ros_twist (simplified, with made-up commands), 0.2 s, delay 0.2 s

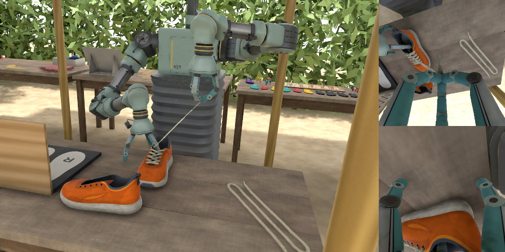R 400 -87 25, 8 15 -98, -54 84 9, 142, tips 0 -82 147, 71 41 147, -72 41 146. L 500 144 292, 0 0 -100, -26 97 0, 0, tips 0 6 134, 6 -4 135, -6 -3 134. Base. Camera 1478 313 535, -93 -19 -32, -22 97 5

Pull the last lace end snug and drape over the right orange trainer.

right_twist: {linear: {x: 0.000, y: 0.000, z: 0.000}, angular: {x: 0.00, y: 0.00, z: 0.00}}
right_gripper: {position: 0.133}
right_thumb: {thumb_x: 0.000, thumb_y: 0.000, thumb_z: 0.000}
right_index: {index_x: 0.000, index_y: 0.000, index_z: 0.000}
right_middle: {middle_x: 0.000, middle_y: 0.000, middle_z: 0.000}
left_twist: {linear: {x: 0.001, y: 0.013, z: 0.015}, angular: {x: 0.00, y: 0.00, z: 0.00}}
left_gripper: {position: 0.000}
left_thumb: {thumb_x: 0.000, thumb_y: 0.000, thumb_z: 0.000}
left_index: {index_x: 0.000, index_y: 0.000, index_z: 0.000}
left_middle: {middle_x: 0.000, middle_y: 0.000, middle_z: 0.000}
cmd_vel: {linear: {x: 0.000, y: 0.000}, angular: {z: 0.00}}
